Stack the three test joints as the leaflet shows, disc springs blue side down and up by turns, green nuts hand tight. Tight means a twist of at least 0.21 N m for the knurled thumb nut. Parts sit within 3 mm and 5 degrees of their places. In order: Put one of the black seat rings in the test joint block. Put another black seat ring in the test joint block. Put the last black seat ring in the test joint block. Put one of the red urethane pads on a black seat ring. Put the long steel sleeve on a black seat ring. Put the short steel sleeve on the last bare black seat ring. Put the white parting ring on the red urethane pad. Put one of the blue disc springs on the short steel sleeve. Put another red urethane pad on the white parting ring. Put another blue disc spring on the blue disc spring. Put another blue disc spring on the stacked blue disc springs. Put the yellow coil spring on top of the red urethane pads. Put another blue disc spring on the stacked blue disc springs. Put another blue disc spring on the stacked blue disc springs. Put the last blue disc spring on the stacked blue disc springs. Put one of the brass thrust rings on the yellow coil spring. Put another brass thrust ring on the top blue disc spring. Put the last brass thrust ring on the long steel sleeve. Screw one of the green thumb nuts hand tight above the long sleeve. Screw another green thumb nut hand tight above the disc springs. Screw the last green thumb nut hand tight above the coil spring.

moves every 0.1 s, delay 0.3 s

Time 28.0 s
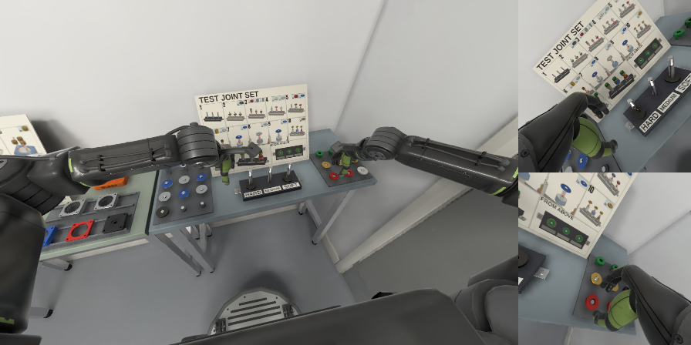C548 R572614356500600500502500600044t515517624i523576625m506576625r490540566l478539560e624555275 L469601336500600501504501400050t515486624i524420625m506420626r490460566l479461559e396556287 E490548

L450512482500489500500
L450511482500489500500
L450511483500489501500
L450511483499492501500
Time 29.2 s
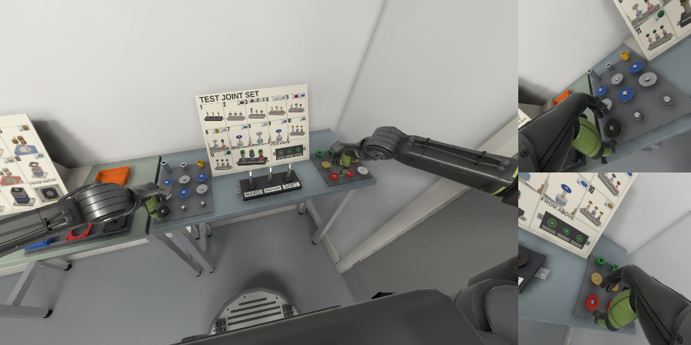C548 R572614356501600500502500600044t515517624i523576625m506576625r490540566l478539560e624555275 L419623319500600500532500405050t515486624i524420625m506420626r490460566l479461559e369561247 E490548

hold
hold
hold
hold
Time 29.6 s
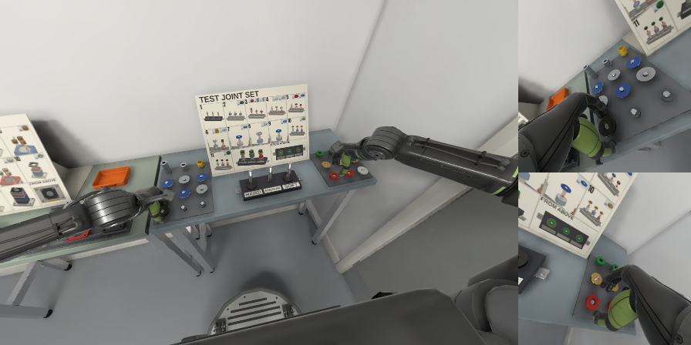C548 R572614356500600500502500600044t515517624i523576625m506576625r490540566l478539560e624555275 L419625319500600500532500405050t515486624i524420625m506420626r490460566l479461559e369563247 E490548

L500499499
L501499499
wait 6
Lt500495500i500505500m500505500
hold
Li500505500m500506500
Lt500496500i500505500m500506500
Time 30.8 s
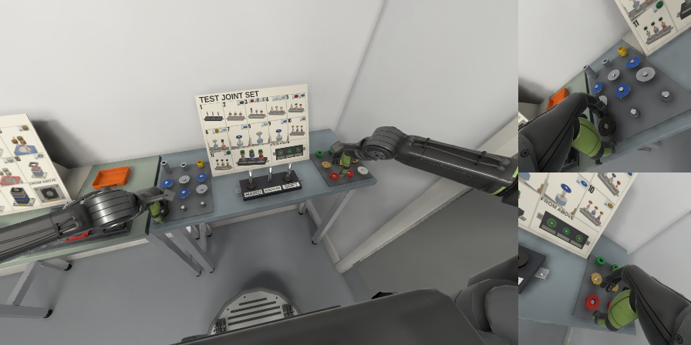C548 R572614356500600500502500600044t515517624i523576625m506576625r490540566l478539560e624555275 L419625319500600500532500405049t515485624i524421625m506421626r490460566l479461559e369563247 E490548

Lt500496500i500505500m500506500
Lt500496500i500505500m500500499
Lt500496500i499501500
Lt501500500i499501500m500502499
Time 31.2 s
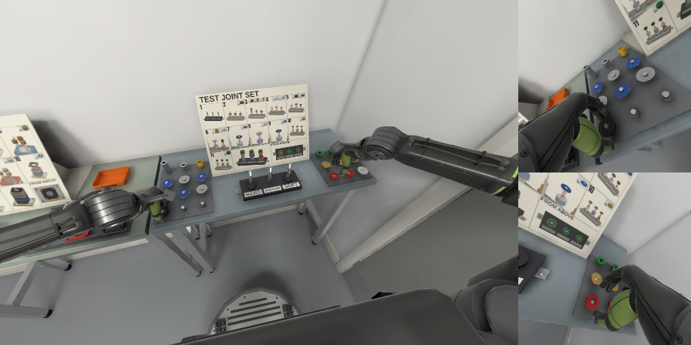C548 R572614356500600500502500600044t515517624i523576625m506576625r490540566l478539560e624555275 L419625319500600500532500405037t515479624i524428626m506427626r490460566l479461559e369563247 E490548

Lt501495499i499504499m500506499r500500499
Lt501491498i499507498m500509498r500500497l500500497
L500494499t501490498
L500484498t501489498i499507499r500500497l501500497
L501470499t501488497m500508498r500500497l501499498
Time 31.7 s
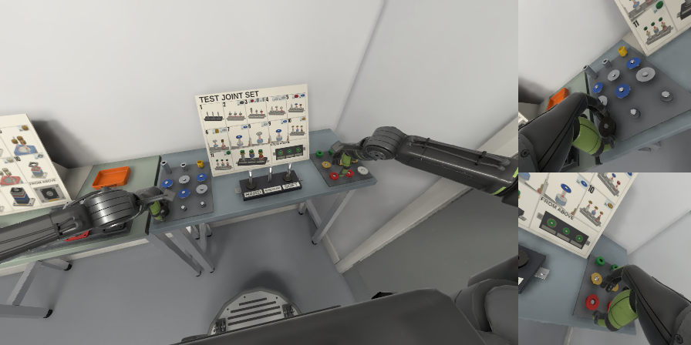C548 R572614356500600500502500600044t515517624i523576625m506576625r490540566l478539560e624555275 L419625319500600500532500405034t515477624i524429626m506427625r490460566l479461559e369563247 E490548

L501458499t500487497i499507499l501499498
L510456503500501500500r500500497l500500498
L525464509500502500500r500500497l500500498e508487527
L539475514500506500500l500500498
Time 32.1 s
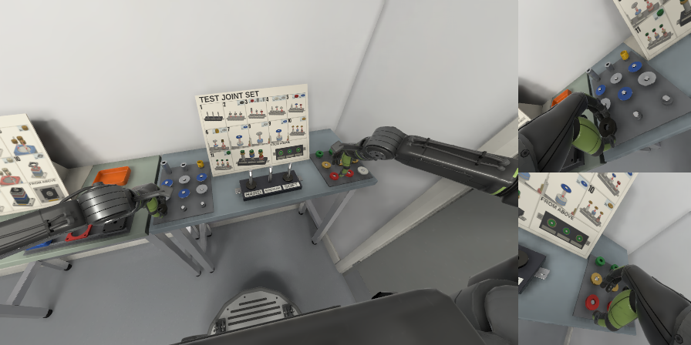C548 R572614356501600500502500600044t515517624i523576625m506576625r490540566l478539560e624555275 L420617319500600500532500405033t516477624i524430625m506429625r490460562l479460555e368559246 E490548

L546486516500510500500r500499497l500499498
L550492516500513500500
L550494516500514500500
L550493516501514500500
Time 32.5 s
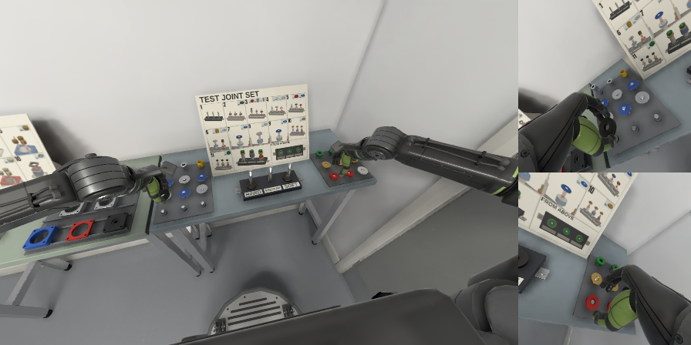C548 R572614356501600500502500600044t515517624i523576625m506576625r490540566l478539560e624555275 L432603323500600500526500403033t515477624i524430625m506429625r490460559l479460553e374556261 E490548

L550493517501514500500r500499499l500499499e529495536
L550494517500514500500
L550494516500514500500
L549494516501514499500r500499499
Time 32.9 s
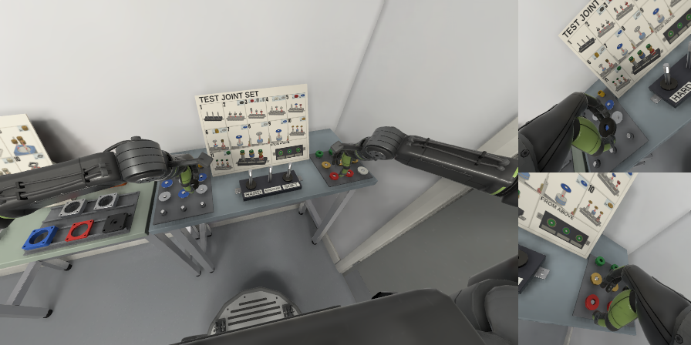C548 R572614356501600500502500600044t515517624i523576625m506576625r490540566l478539560e624555275 L454601331500600500506500400033t515477624i524430625m506429625r490459557l478459552e386555278 E490548

L549493516501514499500
L549493516501514499500e536497523
L549493516501514499500e538496521
R499505499 L549494516501512500500e540497519
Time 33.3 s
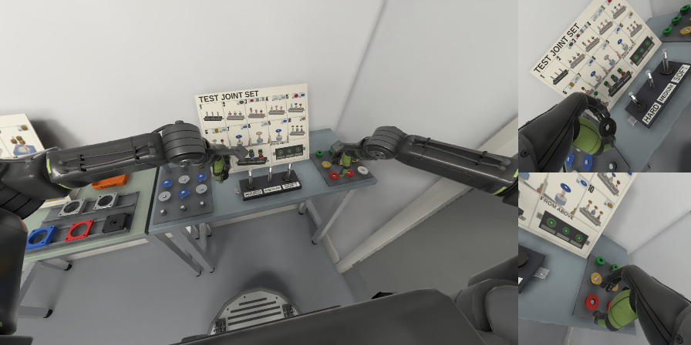C548 R572614356500600500502500600044t515517624i523576625m506576625r490540566l478539560e623555275 L476599338500600500485500401033t515477624i524430625m506429625r490458556l478458551e401554290 E490548

R499515499 L549495517501508500500e545497518
R499522500 L542501514500504499500
R499525500 L528512509500502499500
R499520500 L514515505
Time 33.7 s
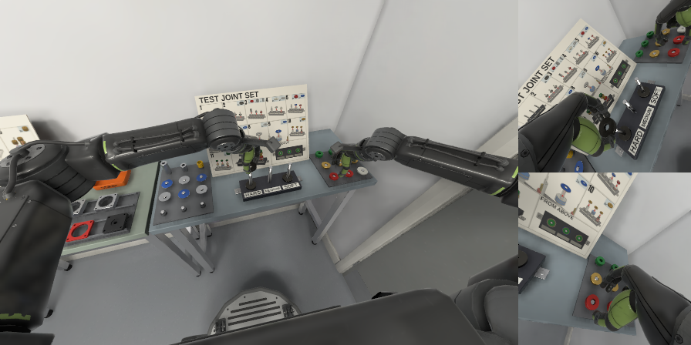C548 R572616356500600500502500600044t515517624i523576625m506576625r490540566l478539560e623556275 L498597346499600500466500406033t515477624i524430625m506429625r490458556l478458551e419553298 E490548

R499512499 L504511501
R499505498 L500505499
hold
hold
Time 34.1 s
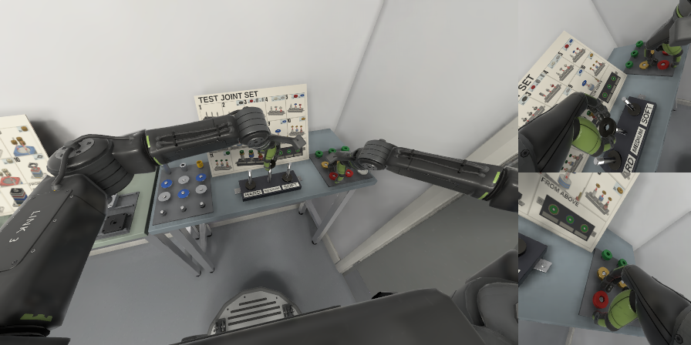C548 R572626356500600500502500600044t515517624i523576625m506576625r490540566l478539560e622558277 L508602350500600499463499407033t515477624i524430625m506429625r490458556l478458551e427556300 E490548

hold
hold
hold
hold
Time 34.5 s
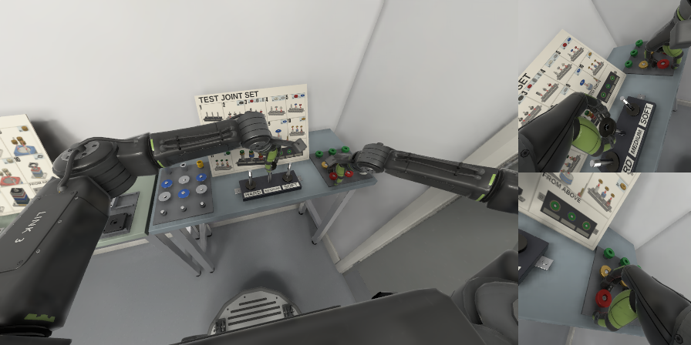C548 R572627356500600500502500600044t515517624i523576625m506576625r490540566l478539560e622558277 L509603350500600500463500407033t515477624i524430625m506429625r490458556l478458551e427557300 E490548

hold
hold
L498498499
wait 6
L499499500
L500499501
L500500500
L500501499
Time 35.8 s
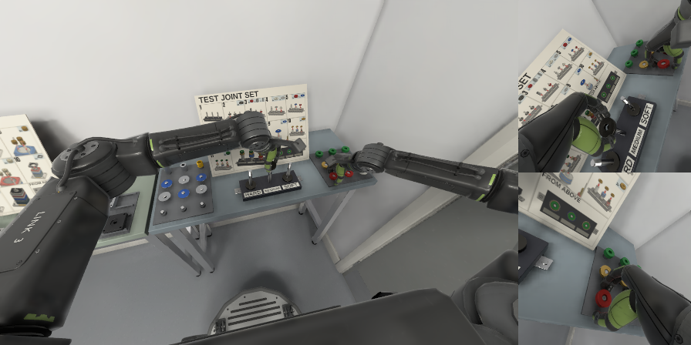C548 R572627356500600500502500600044t515517624i523576625m506576625r490540566l478539560e622558277 L508602350500600500463500407033t515477624i524430625m506429625r490458556l478458551e427557300 E490548

L499503499
L499505499
L499512498
L499521498
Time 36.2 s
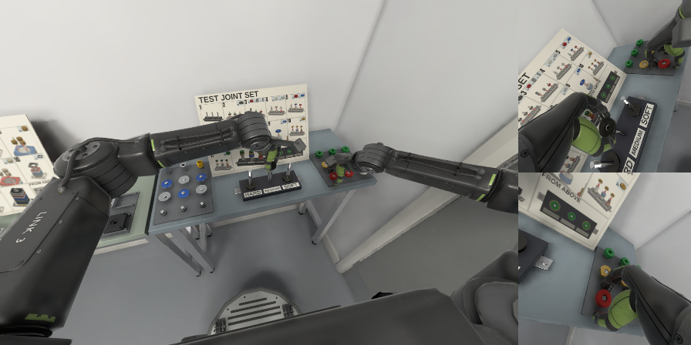C548 R572627356500600500502500600044t515517624i523576625m506576625r490540566l478539560e622558277 L509604350500600500463500407033t515477624i524430625m506429625r490458556l478458551e427557300 E490548

L499529499
L499533499e502517498
L500531499e503515498
L500524499e503513498
